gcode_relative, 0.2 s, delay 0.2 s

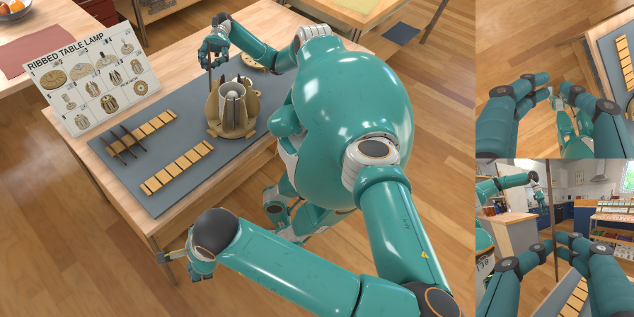R 337 -234 347, 27 96 1, 96 -27 -1, 0, tips 0 -8 145, 12 7 147, -12 8 146. L 427 338 295, 21 -20 -96, 10 -97 22, 13, tips 0 16 146, 12 -15 147, -12 -14 147. Base. Camera 384 564 953, -10 -58 -81, -99 15 2

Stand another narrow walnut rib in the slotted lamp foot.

M100 (base) 8.6 18.9 -5.7
